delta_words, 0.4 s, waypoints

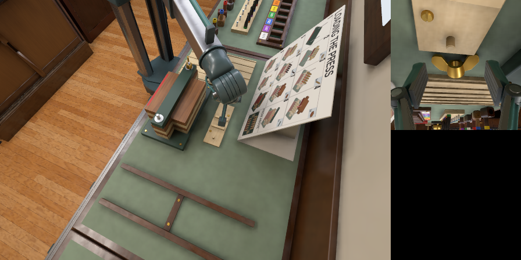R 95 552 414, 10 87 49, -98 1 19, 66. Base. Camera 580, -4 89 45, 100 4 0

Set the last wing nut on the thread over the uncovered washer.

R right 1 down 12 away 6 close 40 B500500500
